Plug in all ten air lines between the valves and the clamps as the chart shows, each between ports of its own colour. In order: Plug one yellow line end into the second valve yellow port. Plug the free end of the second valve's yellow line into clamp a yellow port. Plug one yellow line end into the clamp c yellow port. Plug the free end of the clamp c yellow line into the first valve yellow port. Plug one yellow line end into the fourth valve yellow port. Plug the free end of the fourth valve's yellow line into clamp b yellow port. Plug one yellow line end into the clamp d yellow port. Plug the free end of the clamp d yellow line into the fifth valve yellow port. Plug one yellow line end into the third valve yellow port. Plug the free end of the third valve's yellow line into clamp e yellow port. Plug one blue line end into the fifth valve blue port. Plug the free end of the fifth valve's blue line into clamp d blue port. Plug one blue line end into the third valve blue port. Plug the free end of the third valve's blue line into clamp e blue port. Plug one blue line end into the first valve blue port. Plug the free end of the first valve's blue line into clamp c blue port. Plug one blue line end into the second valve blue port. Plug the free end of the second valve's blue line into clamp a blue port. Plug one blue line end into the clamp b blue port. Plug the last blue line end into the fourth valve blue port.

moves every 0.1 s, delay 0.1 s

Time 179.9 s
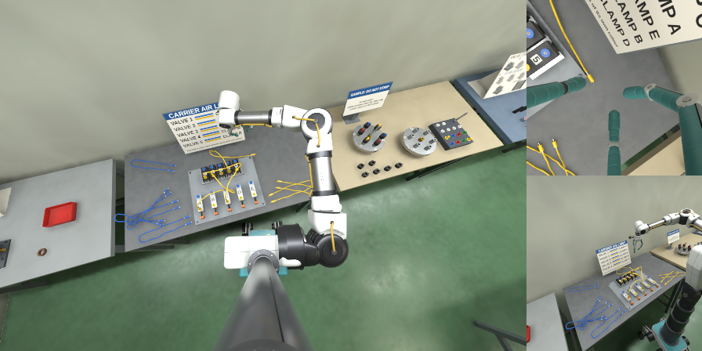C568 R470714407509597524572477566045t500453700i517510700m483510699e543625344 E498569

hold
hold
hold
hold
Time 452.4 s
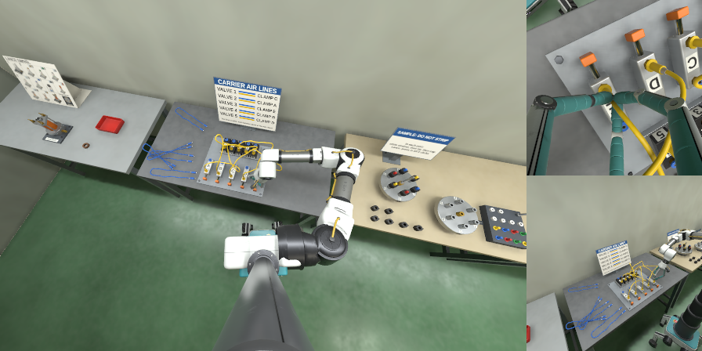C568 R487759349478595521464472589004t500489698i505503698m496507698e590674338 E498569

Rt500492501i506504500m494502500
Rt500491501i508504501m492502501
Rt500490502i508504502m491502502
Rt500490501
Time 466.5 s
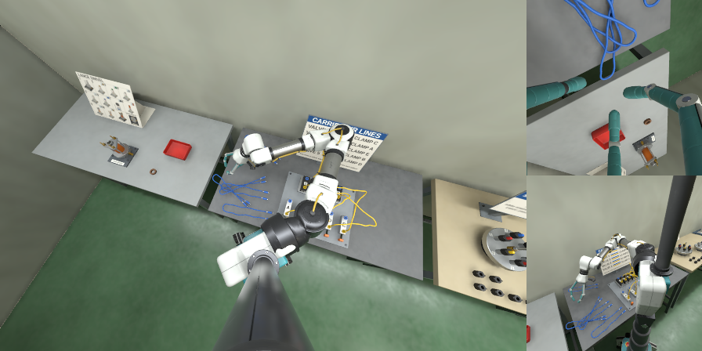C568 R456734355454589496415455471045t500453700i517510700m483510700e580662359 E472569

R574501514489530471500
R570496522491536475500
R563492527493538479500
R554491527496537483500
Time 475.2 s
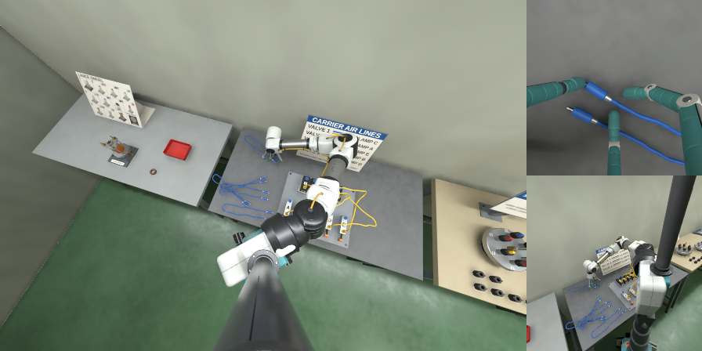C568 R513780393501600499425501567046t500452698i517510699m482510700e587671353 E472569

R499495499t500502502
R499491499499500499500t500503502
R498487500t500503502
R498487500499499499500t500503501
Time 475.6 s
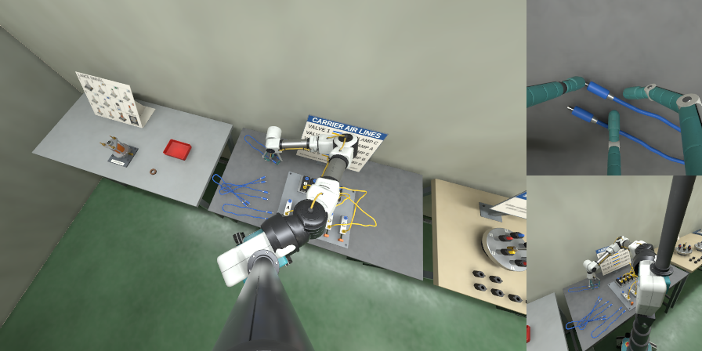C568 R513778393501600499425502567045t500453700i517510699m482510700e586670354 E472569

R498490499t500501500
Rt500499499
hold
hold
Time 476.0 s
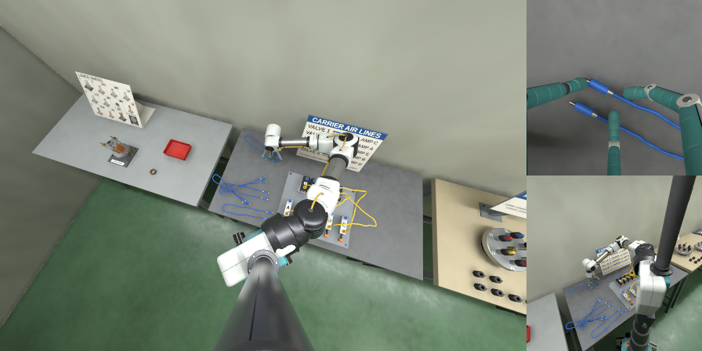C568 R512776393502600498425502566044t500454700i517510699m482510700e586669354 E472569

hold
R499502499500500499500
R499506500
R499509500
R499509500500500499500
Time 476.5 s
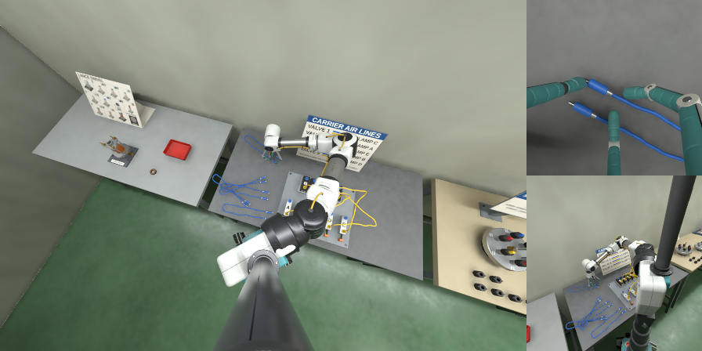C568 R512778394503600498425503566045t500453700i517510699m482510700e585670354 E472569

R500507499
R500505498
hold
hold
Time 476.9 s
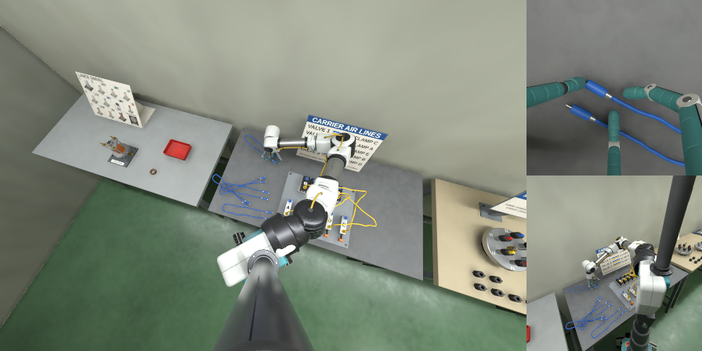C568 R512780394503600498425504566045t500453699i517510699m482510700e584671355 E472569

hold
Rt500501500
Rt500502500
R500500498
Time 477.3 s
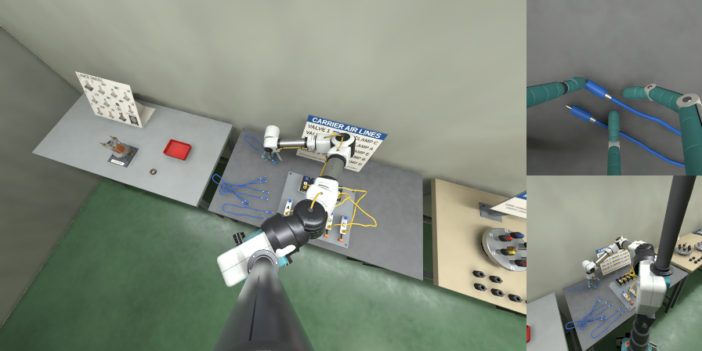C568 R512780394503600498425504566045t500453699i517510699m482510700e584671355 E472569

Rt500502501
Rt500502501
hold
R499500499
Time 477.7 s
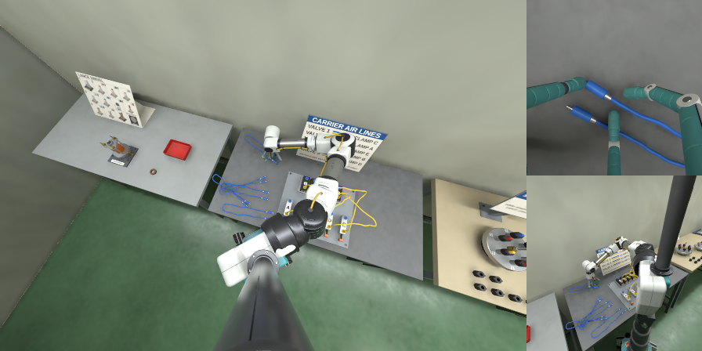C568 R513780394504600498425504566045t500453700i517510699m482510700e584671355 E472569

Rt500501499
hold
Rt500501498
Rt500500499
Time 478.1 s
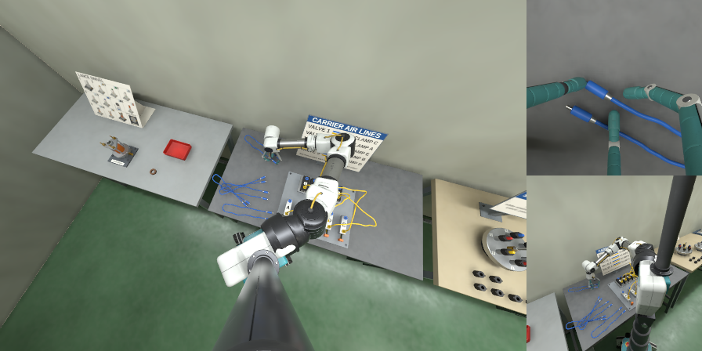C568 R512780394504600498425504566045t500453699i517510699m482510700e584672355 E472569

Rt500498500i495497501m506497501
Rt500500501m505497501
Rt500501503i495497501m506497501
Rt500503502i493496499m507496499
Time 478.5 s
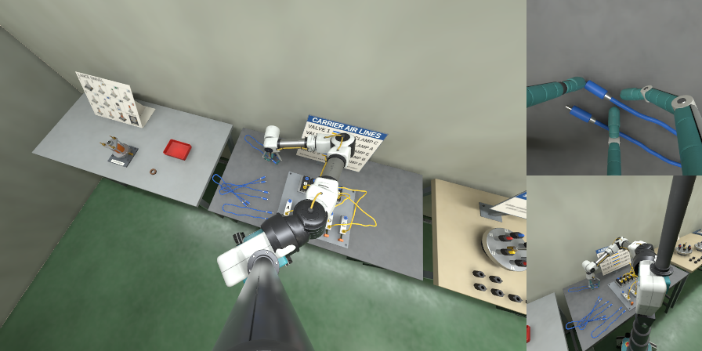C568 R512780394503600498425504566038t500452700i512507700m488507701e584672355 E472569

Rt500504502i493496499m507496499
Rt500504500i495497499
Rt500504499
Rt500501498
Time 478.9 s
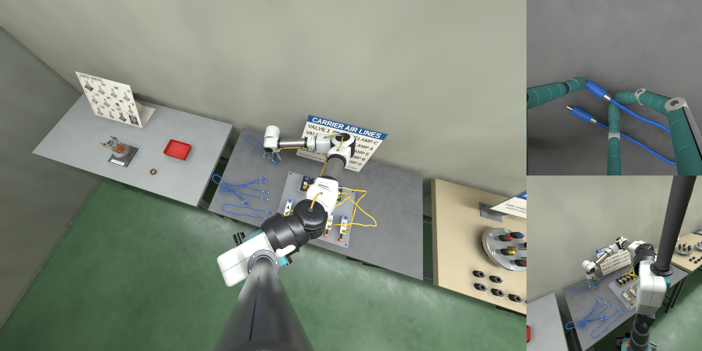C568 R513780394504600497425504566027t500454701i506504699m494503700e584671355 E472569

Rt500498498
Rt500497498
Rt500497499
hold
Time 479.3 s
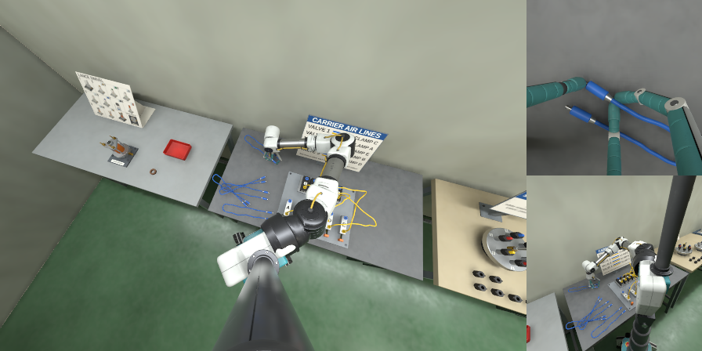C568 R512780394503600498425504566028t500452698i506503699m494503700e584672355 E472569

Rt500500501
Rt500501501
Rt500502501
R500499499499500500500t500503502
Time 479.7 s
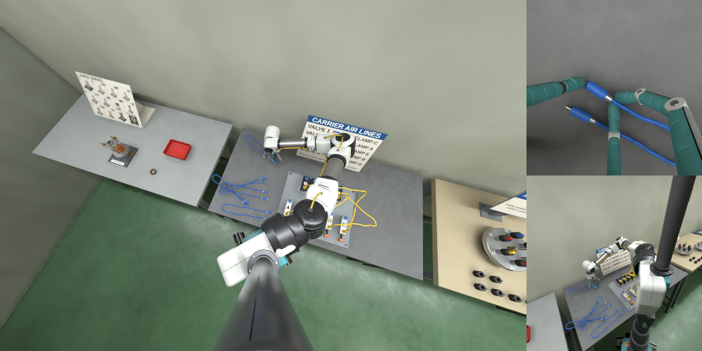C568 R512780394503600498425504566029t500451699i506503700m494503700e584672354 E472569

R499498499498500498500t500504502
R498498500495500496500t500505501
R497498501493500492500e478499512
R497498501491500490500t500502499
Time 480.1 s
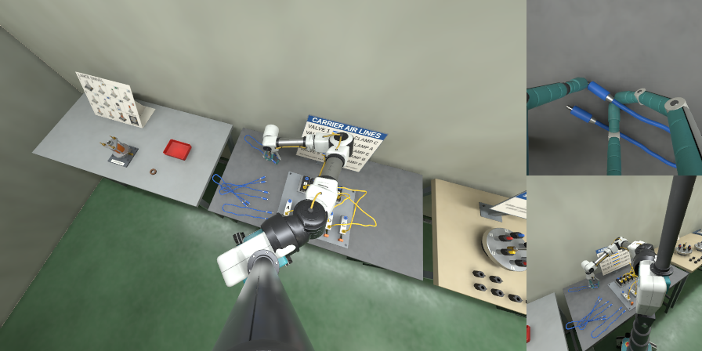C568 R512780394506600494425508566026t500456701i506504700m494503700e582672356 E472569

R497498501489500487500t500498498
R497498501488499485500t500497498
R497499501487499484500t500495498
R496499501486500484500t500498500
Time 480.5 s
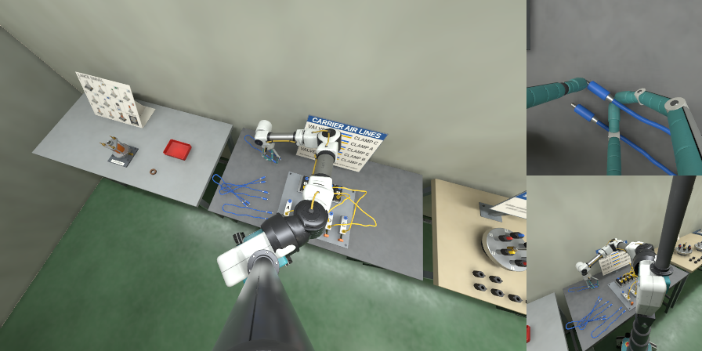C568 R513780393523595479428531562028t500453698i506504700m494503700e566673362 E472569

R496499501486500484500t500500501
R495499502486500484500
R495500502487500484500
R496500502488500484500
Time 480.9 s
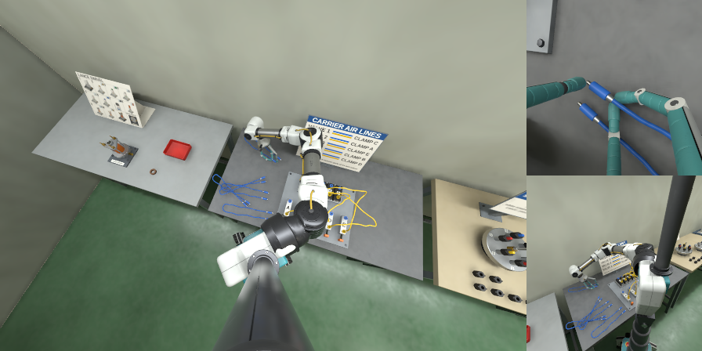C568 R513779393540584464436554555028t500453699i506504700m494503700e547677365 E472569

R497501501489500486500
R497501500491499488500
R498500499493499491500
R498499499495499494500
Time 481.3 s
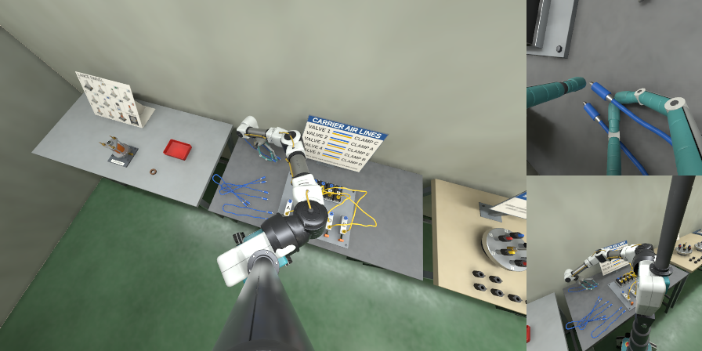C568 R513779393552572454445569547028t500453699i506504700m494503700e529684364 E472569

hold
hold
hold
hold
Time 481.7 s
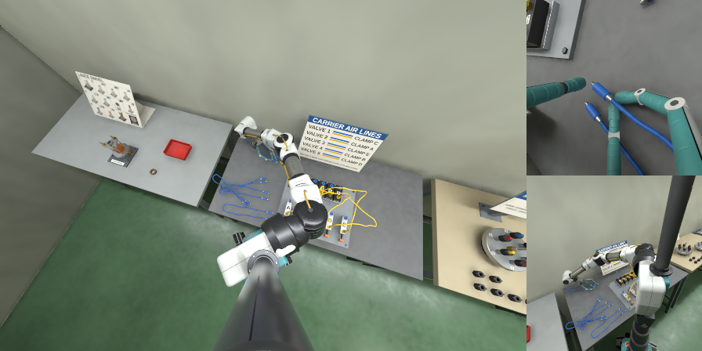C568 R513779394554570452447572545028t500453699i506504700m494503700e524685363 E472569

Rt500510500
Rt500505502
R500498498t500505502
Rt500506502
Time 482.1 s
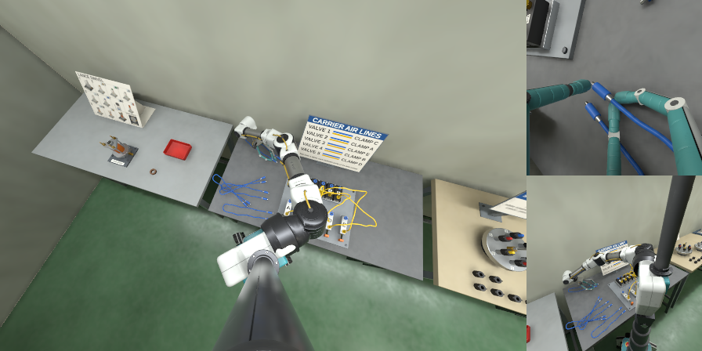C568 R513779394554570453447572545024t500459701i506504700m494503700e524685363 E472569

Rt500508500
Rt500509500
Rt500509500
Rt500508500
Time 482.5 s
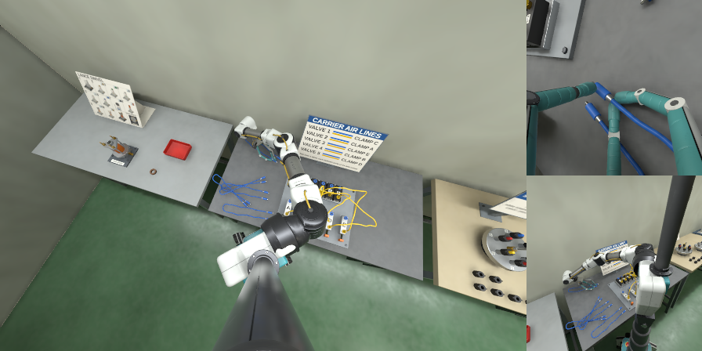C568 R513779394554570453447572545017t500469701i506504700m494503700e525685363 E472569

Rt500509500
Rt500509499
Rt500509499
Rt500510498i499499500
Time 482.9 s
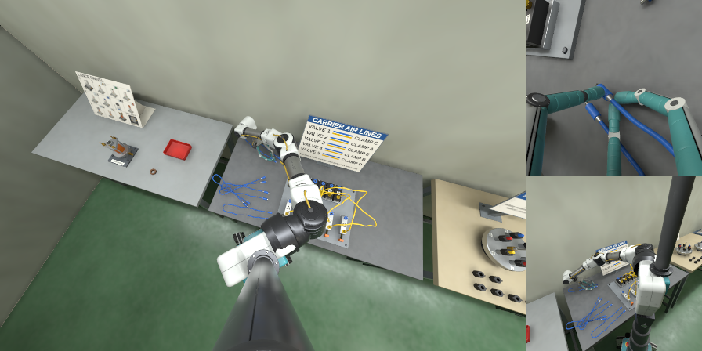C568 R513779394554570453447572545010t500480701i506504700m494504700e525685363 E472569

Rt500510498i498498500m501499499
Rt500510498
R500497498t500510497i497495498m502497498
R500495498t500511497i496493497m503495498
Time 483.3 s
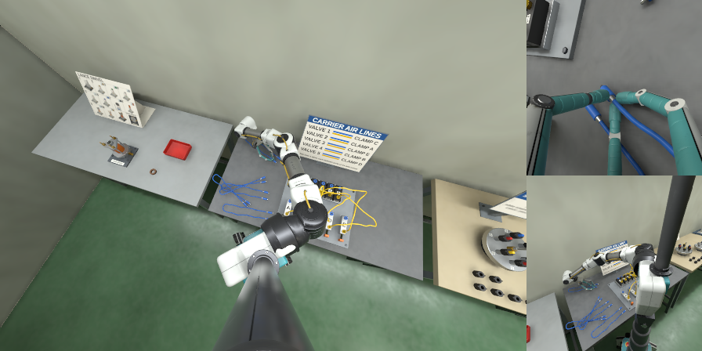C568 R513779394554570453447572545007t500487700i506506701m493505700e525685363 E472569

R500493498t500511497i497491497m504493498
R500492498
R500493498
hold
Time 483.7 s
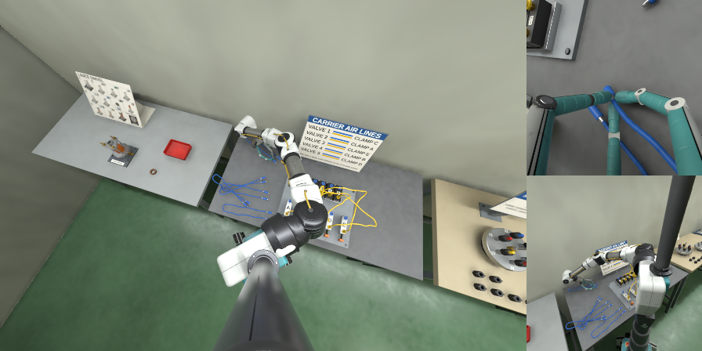C568 R513778394554570453447572545004t500490700i507504700m494504700e526684363 E472569

R500497498
hold
hold
Rt500504499i495497498m504498498
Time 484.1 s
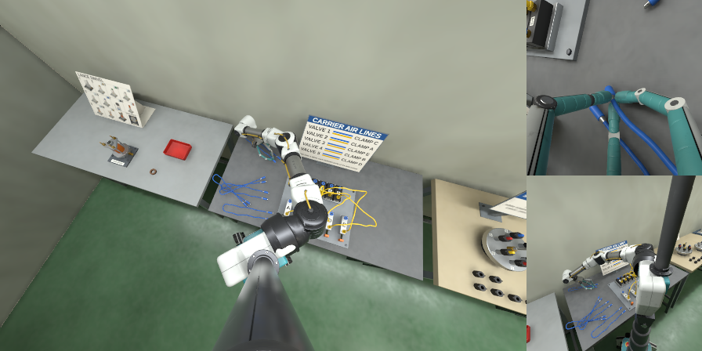C568 R513777394554570453447572545004t500490700i507504700m494504700e526684364 E472569

R500497498t500511496i487492494m513493494
R500492498t500517493i479488490m521488490
R500486498t500519492i477486488m523486488e502491504
R500481498t500516494i480488491m519488491e505487505
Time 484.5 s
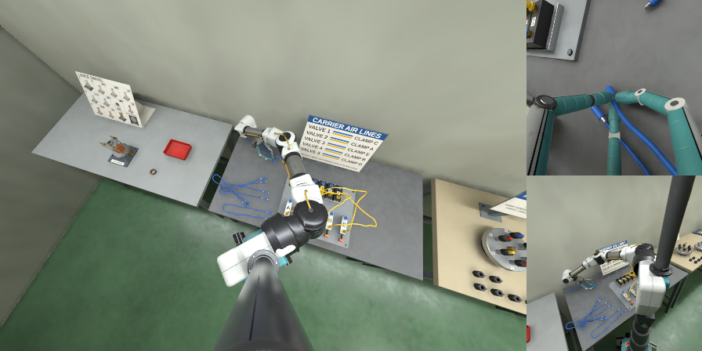C568 R513776393554570453447572545003t500491699i506504700m494504699e527683364 E472569

R499481498t500513496i484490493m516490493e503485505
R499486498500501500500
hold
hold
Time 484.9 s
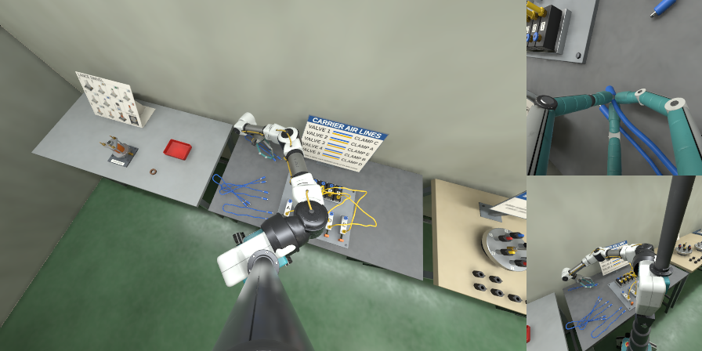C568 R513771394554570452447572546003t500491699i506504700m494504699e529678366 E472569

hold
R503488496501498501500e511487503
R507477494503496503500e526472508
R514462490505493506500e548457510
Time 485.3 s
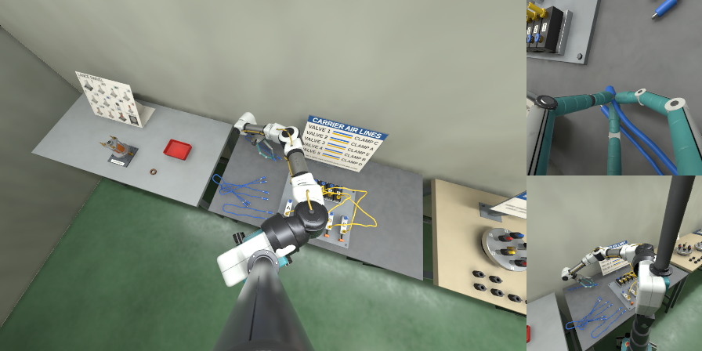C568 R514769393554570453446571545003t500491699i506504700m494504699e530677366 E472569

R519453486506491508500
R522444484506489509500
R524439483506488510500t500514494i481488491m518489491
R527438482506487511500t500516494i479487490m521487490
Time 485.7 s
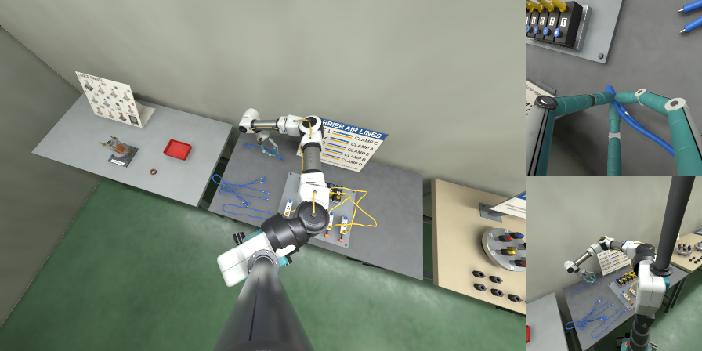C568 R521751390551579467433561543003t500491699i506504700m494504699e556658367 E472569

R531441479506486512500t500518493i477486489m523486489
R539448475506486512500
R546456472505485513500e580483460
R553468470504485513500
